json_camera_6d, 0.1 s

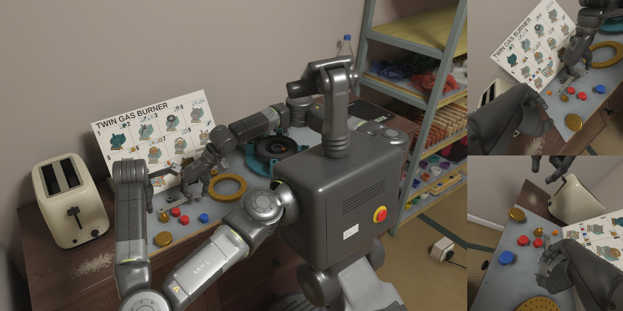R -122 132 1177, 5 81 59, -98 15 -13, 25, tips 15 28 124, 24 67 125, 6 68 125, -10 40 61, -21 40 55. L -237 139 988, 5 81 59, 29 55 -78, 10, tips 15 -29 124, 15 -65 125, 7 -43 74, -10 -40 66, -21 -39 59. Base. Camera 847, -5 -81 -59
{"right": {"position": [-0.122, 0.132, 1.177], "rotation": [0.192, 0.568, -0.800, -0.980, 0.153, -0.126], "gripper": 0.025, "thumb": [0.015, 0.028, 0.124], "index": [0.024, 0.067, 0.125], "middle": [0.006, 0.068, 0.125], "ring": [-0.010, 0.040, 0.061], "little": [-0.021, 0.040, 0.055]}, "left": {"position": [-0.237, 0.139, 0.988], "rotation": [0.956, -0.210, 0.204, 0.289, 0.553, -0.782], "gripper": 0.010, "thumb": [0.015, -0.029, 0.124], "index": [0.015, -0.065, 0.125], "middle": [0.007, -0.043, 0.074], "ring": [-0.010, -0.040, 0.066], "little": [-0.021, -0.039, 0.059]}, "base": [0.000, 0.000, 0.000]}

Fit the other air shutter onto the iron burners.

{"right": {"position": [-0.123, 0.126, 1.173], "rotation": [0.192, 0.568, -0.800, -0.980, 0.154, -0.127], "gripper": 0.010, "thumb": [0.016, 0.041, 0.121], "index": [0.023, 0.060, 0.124], "middle": [0.006, 0.062, 0.123], "ring": [-0.010, 0.040, 0.059], "little": [-0.021, 0.040, 0.054]}, "left": {"position": [-0.237, 0.139, 0.989], "rotation": [0.956, -0.210, 0.205, 0.288, 0.552, -0.782], "gripper": 0.010, "thumb": [0.015, -0.029, 0.124], "index": [0.015, -0.066, 0.125], "middle": [0.007, -0.043, 0.074], "ring": [-0.010, -0.041, 0.065], "little": [-0.021, -0.039, 0.059]}, "base": [0.000, 0.000, 0.000]}
